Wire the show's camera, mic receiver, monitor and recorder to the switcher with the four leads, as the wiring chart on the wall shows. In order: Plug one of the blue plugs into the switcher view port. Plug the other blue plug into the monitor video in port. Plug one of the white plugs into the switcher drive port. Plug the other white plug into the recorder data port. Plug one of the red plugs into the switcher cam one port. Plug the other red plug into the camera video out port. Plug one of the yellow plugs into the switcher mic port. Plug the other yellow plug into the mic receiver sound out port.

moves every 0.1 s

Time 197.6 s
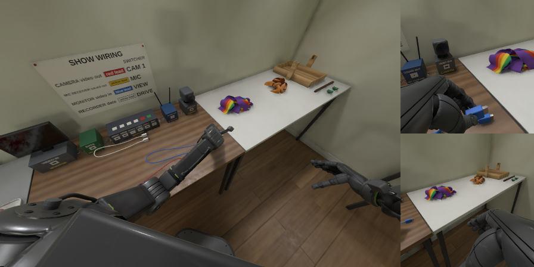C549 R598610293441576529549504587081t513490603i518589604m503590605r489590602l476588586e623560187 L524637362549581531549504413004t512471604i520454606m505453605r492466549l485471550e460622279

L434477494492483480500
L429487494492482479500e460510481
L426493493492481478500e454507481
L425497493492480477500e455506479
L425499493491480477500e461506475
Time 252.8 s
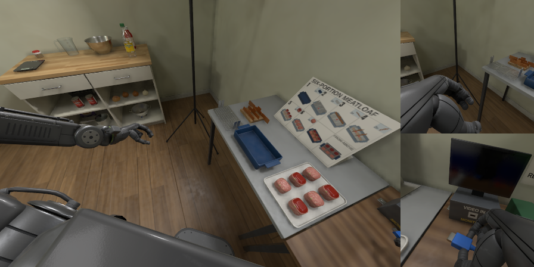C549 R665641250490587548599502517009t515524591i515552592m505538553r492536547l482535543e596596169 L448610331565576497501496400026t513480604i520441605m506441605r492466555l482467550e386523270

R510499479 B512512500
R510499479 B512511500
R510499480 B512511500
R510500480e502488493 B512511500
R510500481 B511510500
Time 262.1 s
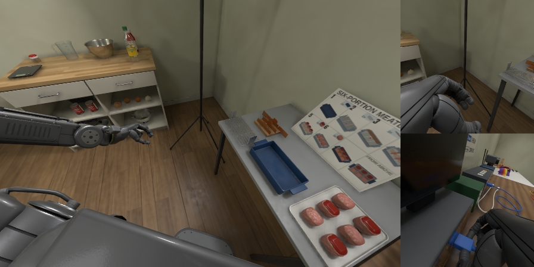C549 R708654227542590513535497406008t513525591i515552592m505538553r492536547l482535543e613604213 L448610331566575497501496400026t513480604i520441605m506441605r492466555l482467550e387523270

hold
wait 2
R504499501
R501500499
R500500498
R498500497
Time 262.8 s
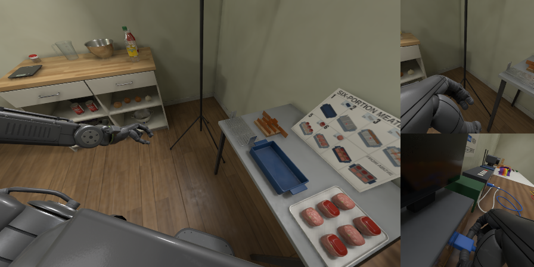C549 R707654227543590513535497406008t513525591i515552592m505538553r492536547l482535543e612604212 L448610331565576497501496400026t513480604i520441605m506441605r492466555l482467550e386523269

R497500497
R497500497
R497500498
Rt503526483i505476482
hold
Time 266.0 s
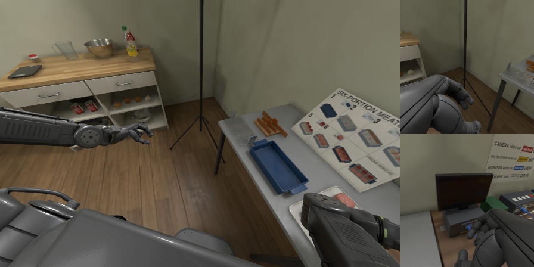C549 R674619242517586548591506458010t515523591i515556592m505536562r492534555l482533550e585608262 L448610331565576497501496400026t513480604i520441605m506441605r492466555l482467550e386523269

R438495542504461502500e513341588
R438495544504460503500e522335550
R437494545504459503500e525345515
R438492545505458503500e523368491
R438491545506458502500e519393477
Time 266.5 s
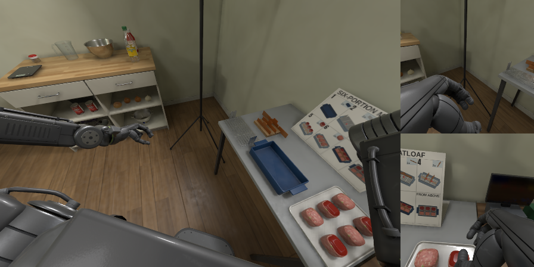C549 R649617258489583554599508508010t515523591i515556592m505536562r492534555l482533550e592551283 L448610330566576497501496400026t513480604i520441605m506441605r492466555l482467550e386523269

R439490545506459502500e511417475
R440490544506460502500e506434475
R440490542506461502500e502445476
R441490542506462502500e501451475
R440490541506464502500e500454474
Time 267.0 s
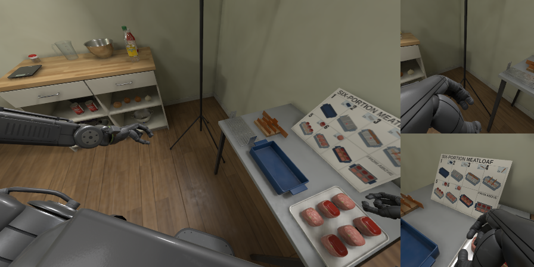C549 R627614273463579548585508552010t515523591i515556592m505536562r492534555l482533550e595524274 L448610331565576497501496400026t513480604i520441605m506441605r492466555l482467550e386523269

R441490541505465501500e500457472
R443490539505468501500e497465477
R446490537504471501500e490475488
R453491532504476501500
R461493527503481500500
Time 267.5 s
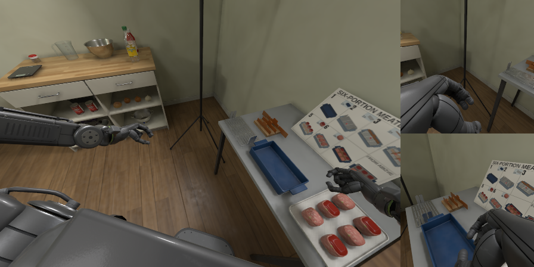C549 R604611289444576533555505583010t515523591i515556592m505536562r492534555l482533550e592511267 L448610331565576497501496400026t513480604i520441605m506441605r492466555l482467550e386523269

R473495518502488500500
hold
hold
hold
hold
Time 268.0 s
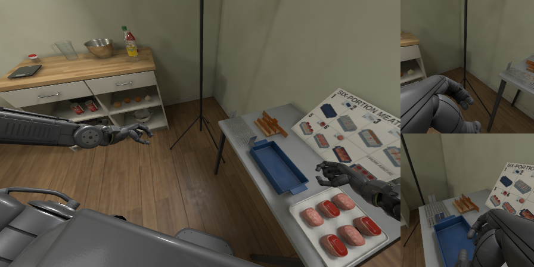C549 R598610292442576529549504587010t515523591i515556592m505536562r492534555l482533550e589510269 L448610331565576497501496400026t513480604i520441605m506441605r492466555l482467550e386523269

hold
hold
hold
hold
R501500499
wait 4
L502501496500501499500
L506505493499503498500
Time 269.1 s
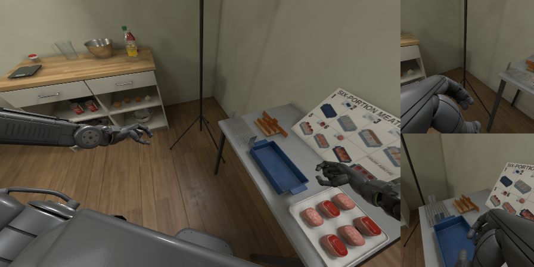C549 R599610292442576529549504587010t515523591i515556592m505536562r492534555l482533550e589510269 L448610330566575497500496400026t513480604i520441605m506441605r492466555l482467550e386523269

L512511487498507497500
L518517482497510497500e486533497
L525522477497513496500e485544498
L532527473498516496500e485556499
Re501500500 L539531471499518496500e486570497
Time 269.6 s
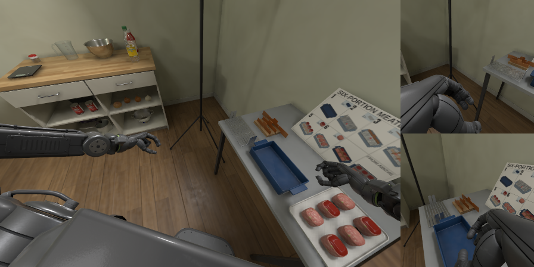C549 R599610292442576529549504587010t515523591i515556592m505536562r492534555l482533550e589510269 L457618322568572484485493401026t513480604i520441605m506441605r492466555l482467550e381536268

L547534471501519498500
L554535474504518499500
L561535481508516501500e509598502
L567532491512513503500e521600506
L572527502515508505500e535600511
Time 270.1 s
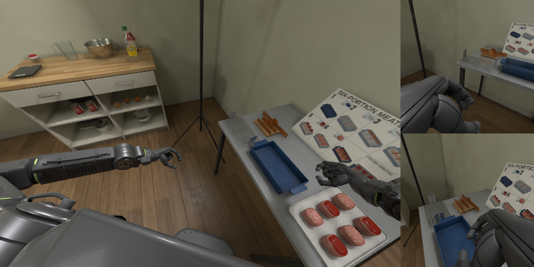C549 R599610292442576529549504587010t515523591i515556592m505536562r492534555l482533550e589510269 L479632314563573474462499407027t513480604i520441605m506441605r492466555l482467550e381571268

L575522515517503507500e549596515
L574517527519496509500e561590517
L571511536518490510500e571581518
L568504541517485511500e579571519
L565497541515482510500e584559518
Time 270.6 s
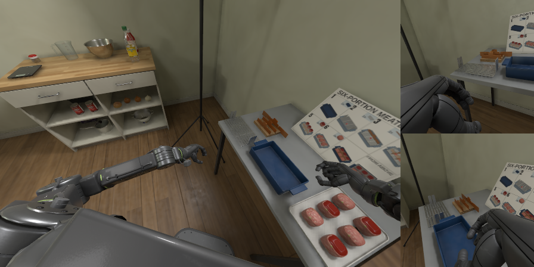C549 R598610292442576529549504587010t515523591i515556592m505536562r492534555l482533550e589510269 L506638326554584495468516407027t513480604i520441605m506441605r492466555l482467550e403605274

L561489537514480509500e585547517
L556482531512480508500
L550477524510481506500
L543474518508482505500
L535475512507485503500
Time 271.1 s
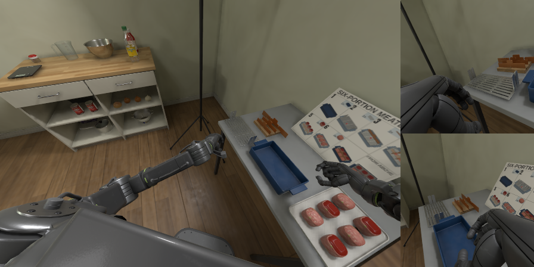C549 R598610292442576529549504587010t515523591i515556592m505536562r492534555l482533550e588510269 L527631338545587520490527404027t513480604i520441605m506441605r492466555l482467550e433619280

L526478507505487502500
L518483504504491501500
hold
hold
L500498500
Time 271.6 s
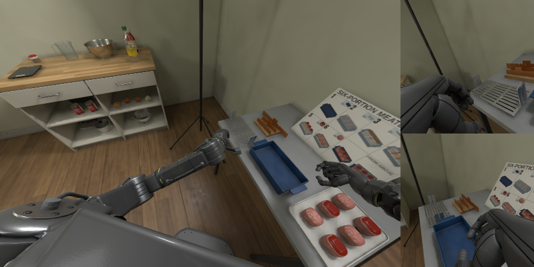C549 R598610292441576529549504587010t515523591i515556592m505536562r492534555l482533550e588510269 L533626340541587528499531405027t513480604i520441605m506441605r492466555l482467550e446621281

hold
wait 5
B499499497
B494494490
B488487478
B481480466
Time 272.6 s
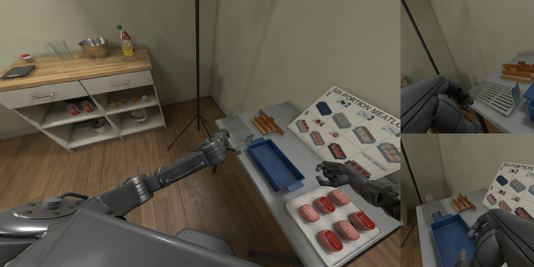C550 R599610291442576529549504587010t515523591i515556592m505536562r492534555l482533550e590510267 L533626339541587527499530405027t513480604i520441605m506441605r492466555l482467550e448620279

B475474455
B469468446
B464464437
B459460430
B456458425
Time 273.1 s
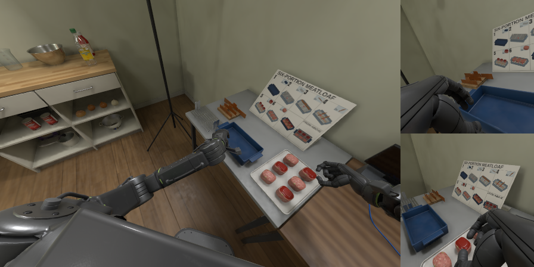C549 R598610292442576529549504587010t515523591i515556592m505536562r492534555l482533550e592510262 L533626340541587527499530405027t513480604i520441605m506441605r492466555l482467550e450621279

B454456422
B454456420
L498499499 B454455420
B455457423
B457459427
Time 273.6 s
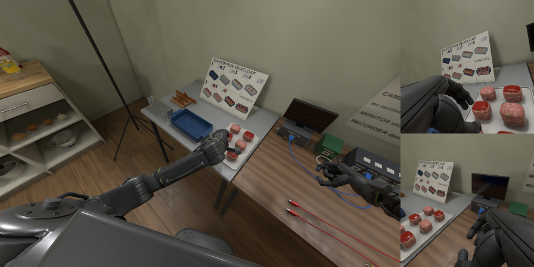C549 R598610292441576529548504587010t515523591i515556592m505536562r492534555l482533550e588510268 L532626340541587528499531405027t513480604i520441605m506441605r492466555l482467550e445621281

B461462432
B465465439
B470470448
B477476459
B483483470
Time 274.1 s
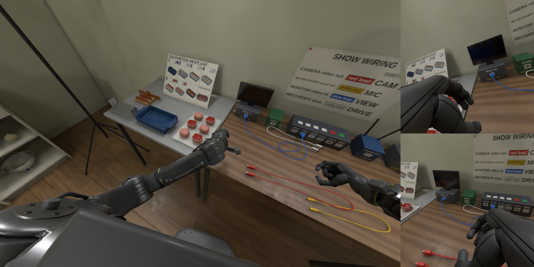C549 R598610293441575529548504587010t515523591i515556592m505536562r492534555l482533550e589510267 L532626341541587528499531405027t513480604i520441605m506441605r492466555l482467550e447621282

L497500502500500500500 B490489481
L497500501 B497495491
B506496493
B515493486
B526488474
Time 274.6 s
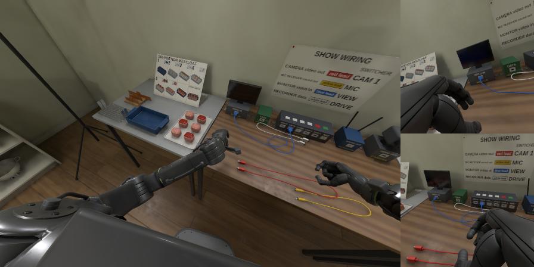C549 R599610293442576529549504587010t515523591i515556592m505536562r492534555l482533550e590510270 L533626341541587528499531405027t513480604i520441605m506441605r492466555l482467550e448621282

B535483464
B543478456
B549474449
B553472444
B555471442
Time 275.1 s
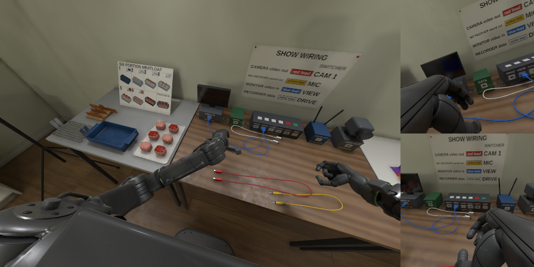C549 R599610292442576529549504587010t515523591i515556592m505536562r492534555l482533550e589510269 L533626340541587528499531405027t513480604i520441605m506441605r492466555l482467550e447621281

B556471442
B554471443
B551473446
B546476452
B539480460
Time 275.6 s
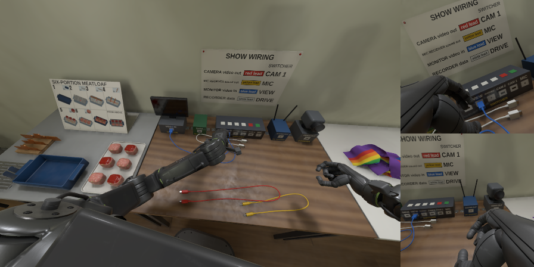C549 R598610292441576529548504587010t515523591i515556592m505536562r492534555l482533550e588510268 L532626340541587528499531405027t513480604i520441605m506441605r492466555l482467550e445621280

B530485469
B520490478
B510495489
hold
hold
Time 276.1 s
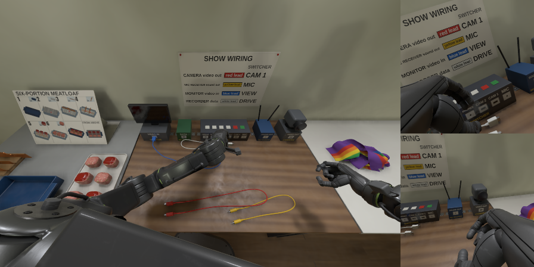C549 R598610292441576529548504587010t515523591i515556592m505536562r492534555l482533550e588510268 L532626340541587528499531405027t513480604i520441605m506441605r492466555l482467550e445621280

hold
hold
hold
hold
hold
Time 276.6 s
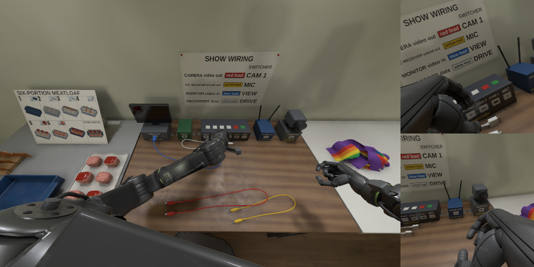C549 R598610292441576529548504587010t515523591i515556592m505536562r492534555l482533550e588510268 L532626340541587528499531405027t513480604i520441605m506441605r492466555l482467550e446621281

hold
L501513504
L503527509
L505539514
L506542515
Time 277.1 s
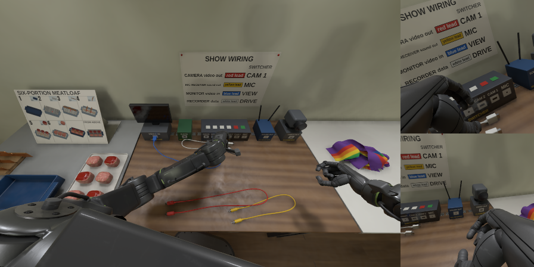C549 R598610292441576529549504587010t515523591i515556592m505536562r492534555l482533550e589510269 L533633343541587528499531405027t513480604i520441605m506441605r492466555l482467550e447621280

L505540513
L504535511
L502523507e503500501
hold
L500504501
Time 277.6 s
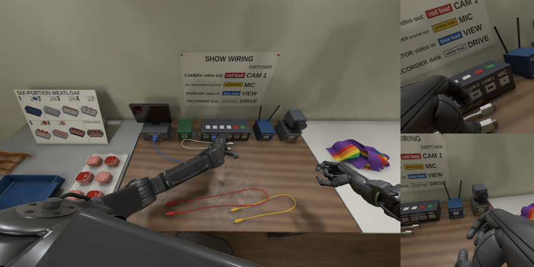C549 R598610292441576529549504587010t515523591i515556592m505536562r492534555l482533550e588510269 L535645347541587528499531405027t513480604i520441605m506441605r492466555l482467550e449622279

hold
hold
hold
L502507504500503500500
L506516509500506500500
L507525510501507499500
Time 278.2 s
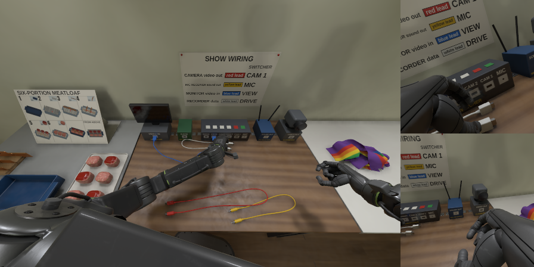C549 R598610292441576529549504587010t515523591i515556592m505536562r492534555l482533550e589510269 L536647348541587527497531405027t513480604i520441605m506441605r492466555l482467550e449621280

L505529508501506499500
L502527504500504499500
L500523501
L499515500500501500500
hold
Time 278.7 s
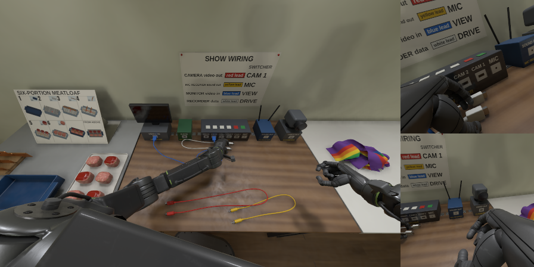C549 R598610292442576529549504587010t515523591i515556592m505536562r492534555l482533550e588510268 L538657350543587525492531405026t513480604i520441605m506441605r492466555l482467550e451622280

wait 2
Lt499502500
hold
Lt499500501i500502500m500503500
Lt499497501i500504500m500505500
Li500504500m500505500
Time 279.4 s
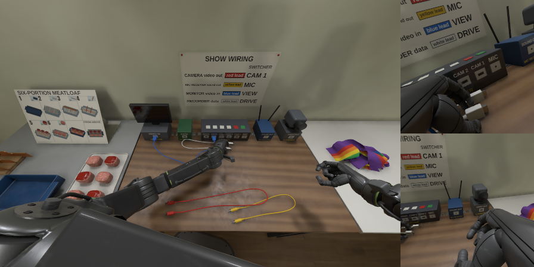C549 R598610292441576529549504587010t515523591i515556592m505536562r492534555l482533550e589510269 L538657350543587524491531405022t514478604i520443605m506443605r492466555l482467550e451622280

Lt499496500i500504500m500506500
Lt499496500i500504500m500506500
Lt499496500i500504500m500506500
Lt498496500i500505500m500506500
Lt499496500i500505500m500506500
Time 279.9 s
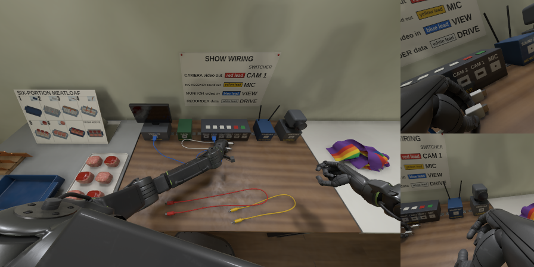C549 R598610292441576529549504587010t515523591i515556592m505536562r492534555l482533550e588510269 L538658350543587525492531405010t514472605i520449605m506451606r492466555l482467550e451622280

Lt499501500i500505500m500501499
Lt500484494i499507497m499509495
Lt503468483i497514493m498516490r500500498l501500498
Lt506458472i496519489m498521486
Lt505462476i497518491m498520488r500500497
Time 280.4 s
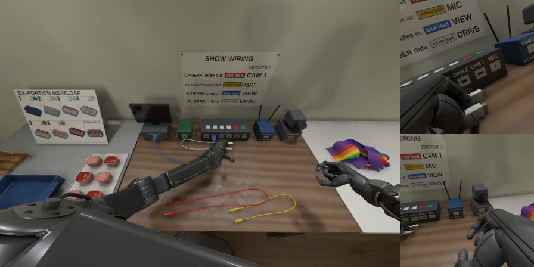C549 R598610292441576529549504587010t515523591i515556592m505536562r492534555l482533550e588510268 L538658350543587525492531405005t514470604i519451605m506453605r492466554l482467548e451622280

Lt503470484i498515494m498516491l501500498
Lt502472485i498514493r500500498
Li499515493r499500498l500500498
Lm498515492r499500498l500500498
hold
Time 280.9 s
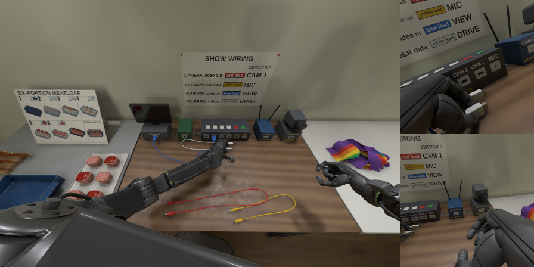C549 R598610292441576529549504587010t515523591i515556592m505536562r492534555l482533550e588510268 L538658350543587525492531405005t515470604i520451605m506453605r492466551l483467546e451622280

Li497514494r500499498l500500498
Ll502502504
hold
Lr500500499
Ll502502503
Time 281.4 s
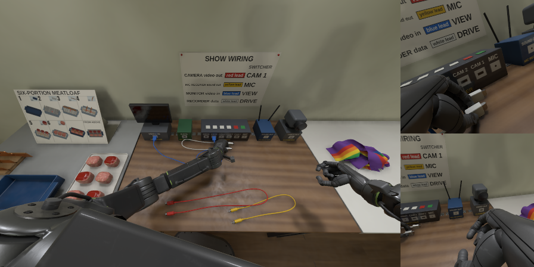C549 R598610292441576529549504587010t515523591i515556592m505536562r492534555l482533550e588510268 L538658350543587525492531405005t515470604i519451605m506453605r492466549l484470550e451622280

hold
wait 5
L499490496499499498500
L499480493496497496500
L498473491492493492500e495500500
L496471490487489488500
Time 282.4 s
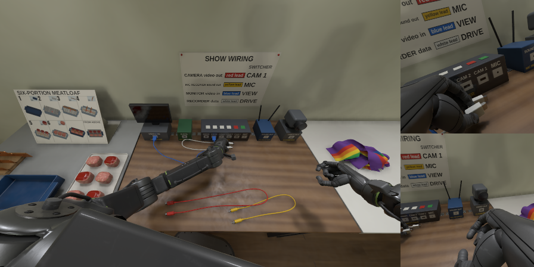C549 R598610292441576529548504587010t515523591i515556592m505536562r492534555l482533550e588510268 L538652348547586522497527404005t515470604i519451605m506453605r492466549l484471550e450622279

L493471490483486484500
L490471491480483481500
L486472492478482479500e493500498
L482474493477480478500e491500498
L478478495476480477500e489501496
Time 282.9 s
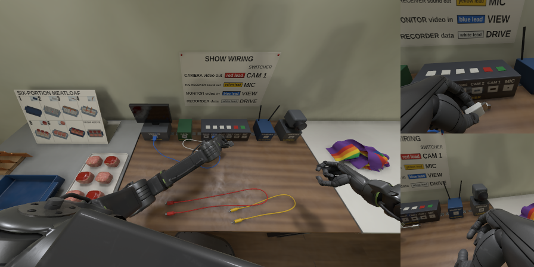C549 R598610292441576529548504587010t515523591i515556592m505536562r492534555l482533550e588510269 L534641345564576513523497403005t515470604i519451605m506453605r492466549l484471550e448623277

L475482496476480477500
L473486498476480477500
L471490500476480477500
L470494501476480477500
L469497502476480477500
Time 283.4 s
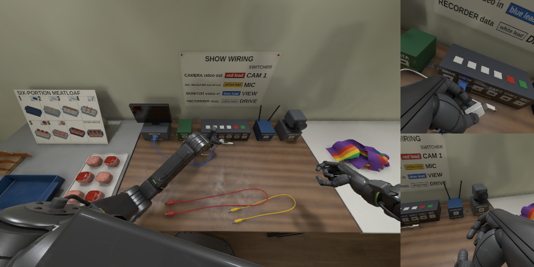C549 R598610292441576529548504587010t515523591i515556592m505536562r492534555l482533550e589510269 L524636345582556511541456420005t515470604i519451605m506453605r492466549l484471550e445625272

L469500503476480477500e494505486
L469502503476479477500e486501492
L470506504476479478500e485501492
L471510504476479478500e489502489
L475517504476480477500
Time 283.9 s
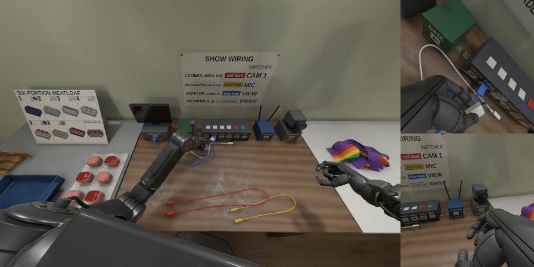C549 R598610292441576529548504587010t515523591i515556592m505536562r492534555l482533550e589510269 L513637347592534521540422452005t515470604i519451605m506453605r492466549l484471550e441626267

L480523504476480477500e498504487
L487528504477481478500e498503491
L492530505479482481500e501502494
L496529508482484483500e502500500
L498526512485487486500e501498506
